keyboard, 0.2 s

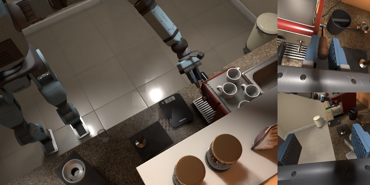R -629 860 262, 90 7 42, 41 15 -90, 94. L 199 1120 649, 43 51 -74, -84 -8 -54, 21. Camera 1435, -5 88 46, 100 6 0

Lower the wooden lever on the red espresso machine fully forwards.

L> a4 f16 w6 i1 e2 l2 x21
